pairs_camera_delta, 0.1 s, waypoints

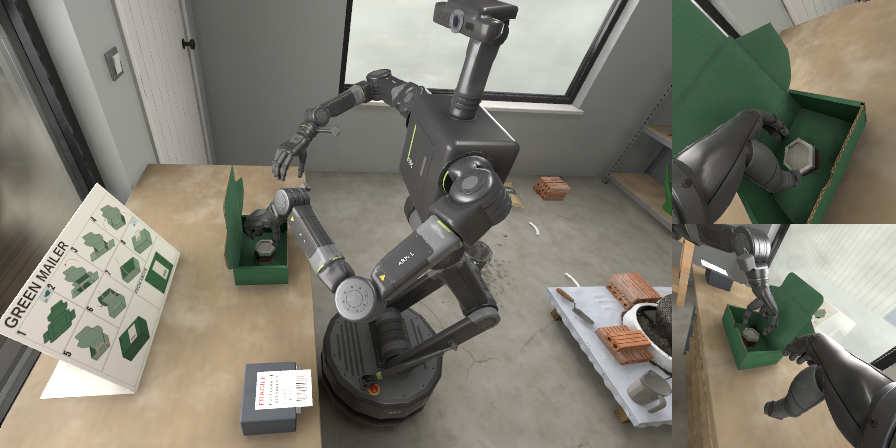R -151 -163 1183, -20 91 36, -54 20 -82, 79, tips 15 0 124, 21 94 125, 4 94 125, -13 93 122, -28 94 107. L -216 43 1056, -9 75 66, 90 35 -27, 57, tips 16 -10 124, 24 -82 125, 6 -82 126, -10 -42 56, -22 -42 51. Base. Camera 1624, 9 -75 -66

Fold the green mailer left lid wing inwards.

R: position x=-4 y=-2 z=+2 rotation rx=-2.0 ry=+3.6 rz=+0.3 grip=+1 thumb thumb_x=+1 thumb_y=+0 thumb_z=+0 middle middle_x=+0 middle_y=+1 middle_z=+0 ring ring_x=+0 ring_y=+1 ring_z=+0 little little_x=+0 little_y=+1 little_z=+0 | L: position x=+12 y=-22 z=-37 rotation rx=-0.1 ry=+0.1 rz=-0.1 grip=+16 thumb thumb_x=+0 thumb_y=+10 thumb_z=+0 index index_x=+0 index_y=-10 index_z=+0 middle middle_x=+0 middle_y=-11 middle_z=+0 ring ring_x=+0 ring_y=+0 ring_z=+4 little little_x=+1 little_y=+3 little_z=+3 | base forward=+0 left=+0 turn_left=+0.0
